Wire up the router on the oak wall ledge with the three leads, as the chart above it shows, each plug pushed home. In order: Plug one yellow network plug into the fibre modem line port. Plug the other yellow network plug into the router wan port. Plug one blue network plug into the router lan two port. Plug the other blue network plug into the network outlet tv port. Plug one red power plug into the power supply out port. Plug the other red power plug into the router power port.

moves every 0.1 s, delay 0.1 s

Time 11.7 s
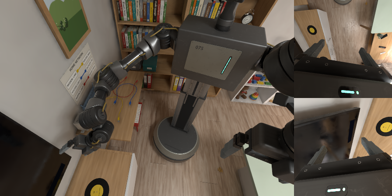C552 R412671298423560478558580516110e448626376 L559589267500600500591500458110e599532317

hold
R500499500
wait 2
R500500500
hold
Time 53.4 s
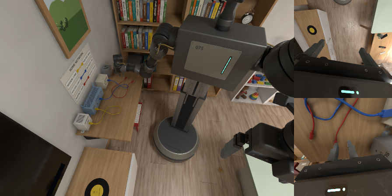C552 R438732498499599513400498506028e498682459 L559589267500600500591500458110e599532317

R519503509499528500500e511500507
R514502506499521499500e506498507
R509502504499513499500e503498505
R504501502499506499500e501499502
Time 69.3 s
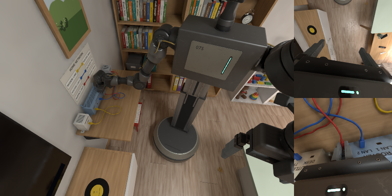C552 R404736441490599501487500401011e486684431 L560589267500600500591500458110e599532317

R489500502
R487501502
R487501502
hold
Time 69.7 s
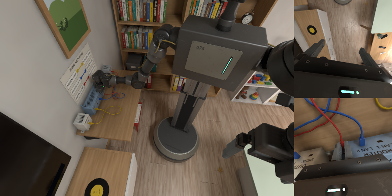C552 R402736442491600501487500401011e483683431 L560589267500600500591500458110e599532317

R496500501
R500500500
R502500500
R503500499
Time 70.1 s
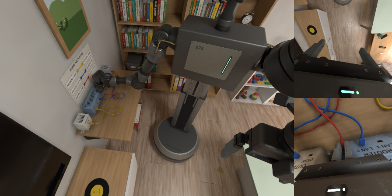C552 R402736442489599501487500401011e484683430 L559589267500600500591500458110e599532317

R504500499
hold
hold
R504500499500500499517
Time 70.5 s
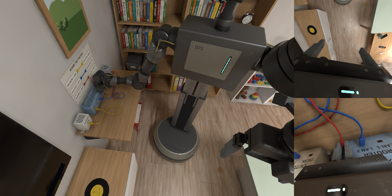C552 R402736442488599501487500401011e485684430 L559589267500600500591500458110e599532317

hold
hold
hold
hold
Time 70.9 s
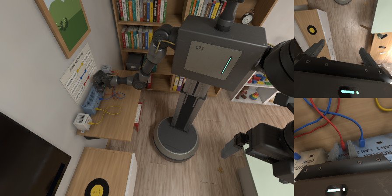C552 R403736441489599501487500401028e485684430 L560589267500600500591500458110e599532317

hold
R501494500
R503485500500500501500
R509474499501500504500
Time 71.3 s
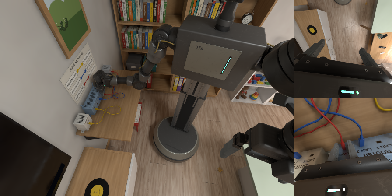C552 R403734441489599501487500401028e485684431 L559589267500600500591500458110e599532317

R517467497502500508500
R530468495502500513500
R540471494502500516500
R543474494502500516500
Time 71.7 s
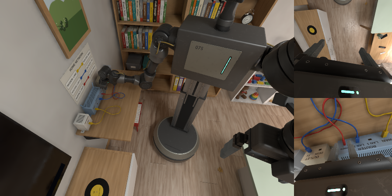C552 R412721440474597503488500401028e497688435 L559589267500600500591500458110e599532317

R540477494502500515500
R530484496502500511500
R518491497501500506500e527499510
R508497499500500503500e512499505
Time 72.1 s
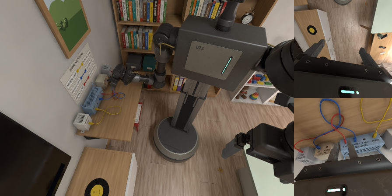C552 R427712439457590506487500401028e521690439 L560589267500600500591500458110e599532317

Re504500500
hold
hold
hold
